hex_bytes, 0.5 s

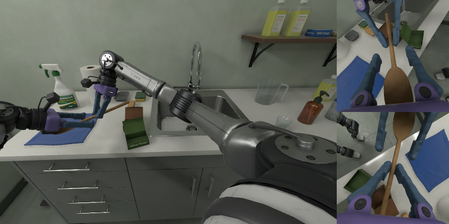R -279 314 473, -34 87 -37, -73 0 68, 9. L -313 317 436, 59 49 64, 73 0 -68, 62. Camera 1370, 0 54 84, 100 0 0

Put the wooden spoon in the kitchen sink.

6BB79E7497787FD8ECFFF8A380A4C880080080061D
